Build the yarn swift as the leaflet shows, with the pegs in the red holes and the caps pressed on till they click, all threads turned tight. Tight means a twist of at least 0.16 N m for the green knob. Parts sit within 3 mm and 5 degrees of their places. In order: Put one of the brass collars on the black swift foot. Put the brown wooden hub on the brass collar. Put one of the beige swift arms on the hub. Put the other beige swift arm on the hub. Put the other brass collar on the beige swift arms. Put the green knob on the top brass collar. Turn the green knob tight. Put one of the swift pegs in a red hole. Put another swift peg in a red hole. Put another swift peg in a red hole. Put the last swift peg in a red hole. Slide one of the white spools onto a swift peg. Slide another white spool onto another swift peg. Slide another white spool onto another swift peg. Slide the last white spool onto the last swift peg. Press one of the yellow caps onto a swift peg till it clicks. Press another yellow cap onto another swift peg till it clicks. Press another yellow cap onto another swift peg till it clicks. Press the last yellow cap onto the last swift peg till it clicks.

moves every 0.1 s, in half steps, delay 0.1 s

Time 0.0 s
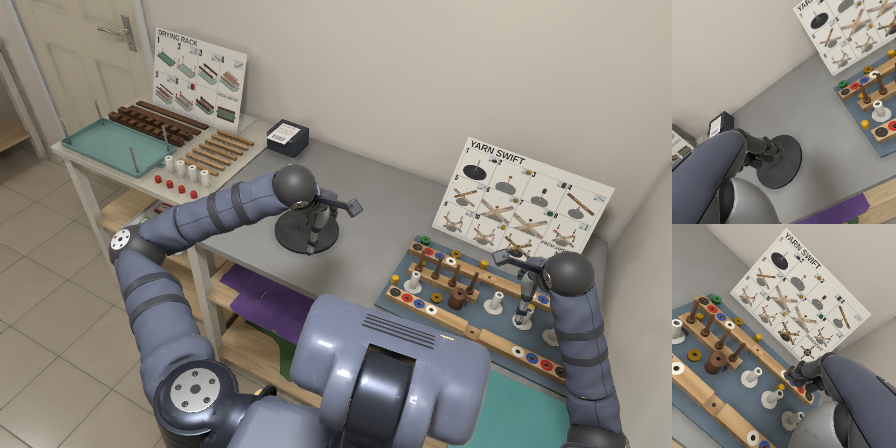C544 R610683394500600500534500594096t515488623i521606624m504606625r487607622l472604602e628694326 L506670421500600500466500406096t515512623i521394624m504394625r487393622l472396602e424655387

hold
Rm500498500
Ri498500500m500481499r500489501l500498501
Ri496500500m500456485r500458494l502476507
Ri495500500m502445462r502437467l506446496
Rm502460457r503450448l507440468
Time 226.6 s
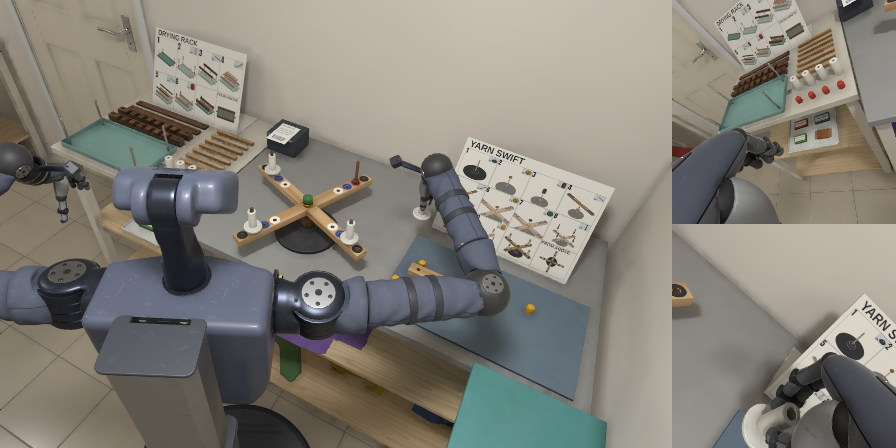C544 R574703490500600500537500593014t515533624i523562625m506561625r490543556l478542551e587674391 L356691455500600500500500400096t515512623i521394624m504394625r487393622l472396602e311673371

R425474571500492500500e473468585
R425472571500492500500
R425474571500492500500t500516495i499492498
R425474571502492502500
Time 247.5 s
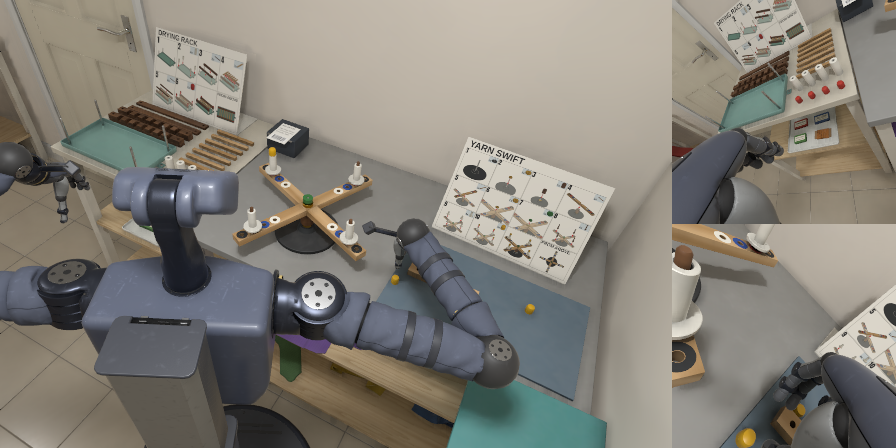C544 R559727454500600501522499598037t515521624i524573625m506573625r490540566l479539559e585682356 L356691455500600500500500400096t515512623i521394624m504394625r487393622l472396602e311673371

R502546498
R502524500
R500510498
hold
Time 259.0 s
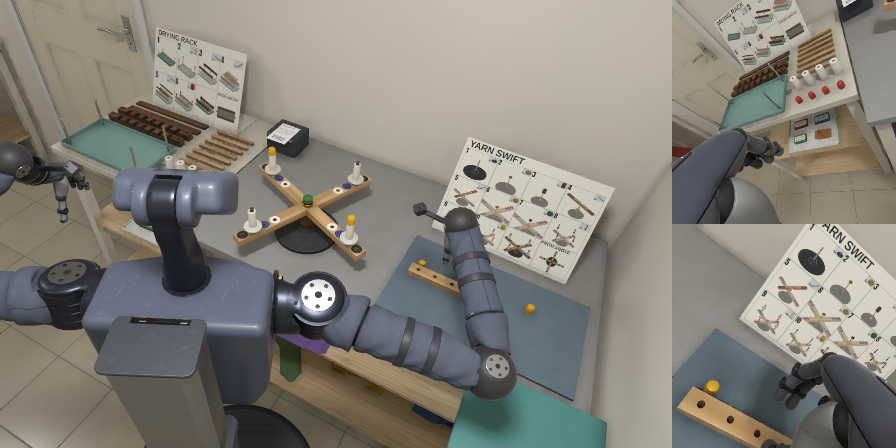C544 R593714450499600499554502584037t515521624i524573625m506573625r490540566l479539560e583684351 L356691455500600500500500400096t515512623i521394624m504394625r487393622l472396602e311673371

R597526474500516498500
R599526476500516498500
R599528474500514498500
R597528474500514498500e500504500
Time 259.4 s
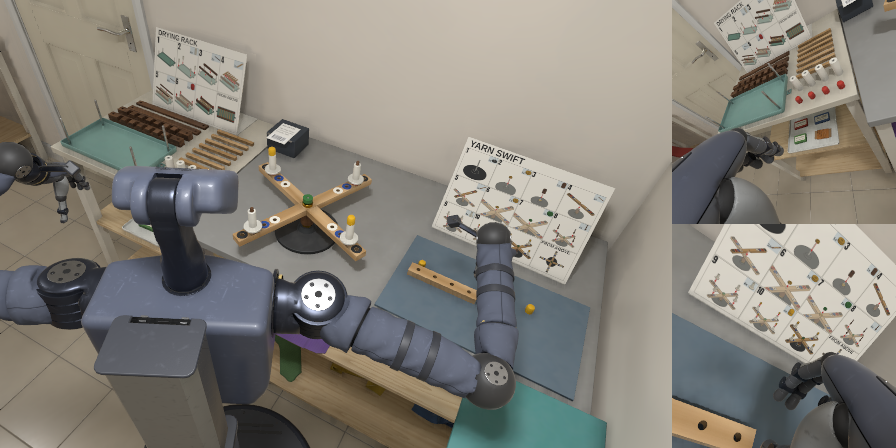C544 R614720444499600499564501577037t515521624i524573625m506573625r490540566l479539560e582685348 L356691455500600500500500400096t515512623i521394624m504394625r487393622l472396602e311672371

R595528474500516498500e504506510
R595532476500520498500
R591538477500520498500
R579542481500514498500
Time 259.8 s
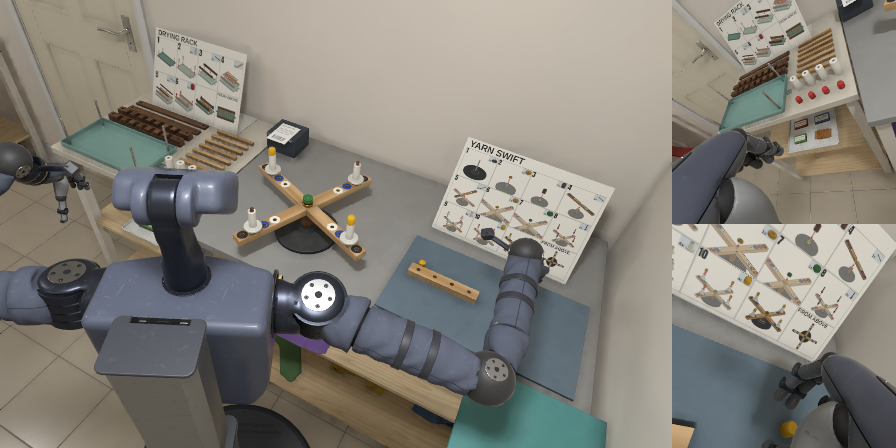C544 R635727438499600499573501569037t515521624i524573625m506573625r490540566l479539560e583685350 L356691455500600500500500400096t515512623i521394624m504394625r487393622l472396602e311673371

R563542484
R538538491
R516530497
R504516500
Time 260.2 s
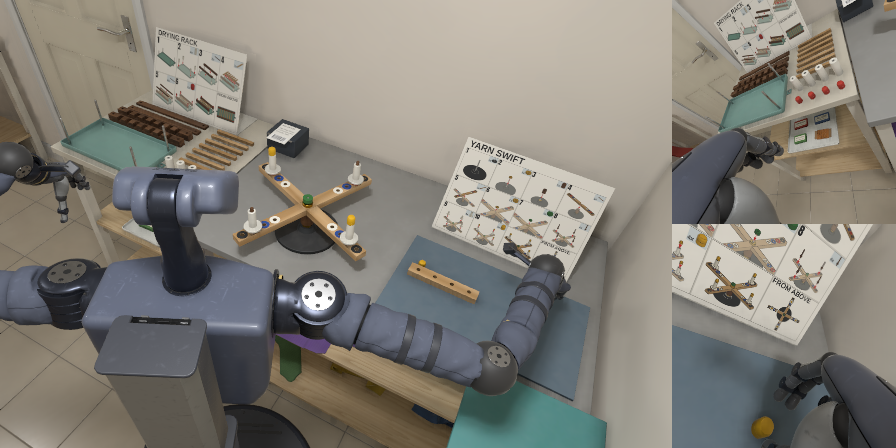C544 R649736435500600499577501564037t515521624i524573625m506573625r490540566l479539560e584684354 L356691455500600500500500400096t515512623i521394624m504394625r487393622l472396602e311673371

hold
hold
hold
R500506498
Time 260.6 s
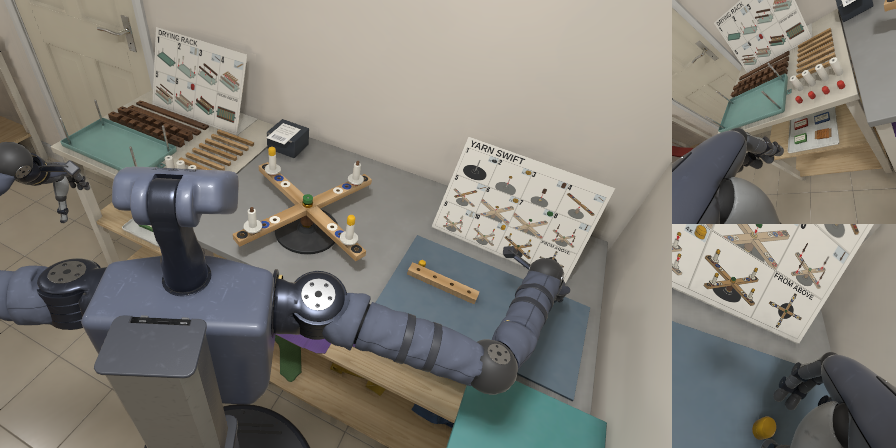C544 R650738435500600499577500564037t515521624i524573625m506573625r490540566l479539560e584684354 L356691455500600500500500400096t515512623i521394624m504394625r487393622l472396602e311673371

R500514498502500500500
R500522498e500510500
R500526500t500503500i500496500m500496500
R500522500t500504500i500495500
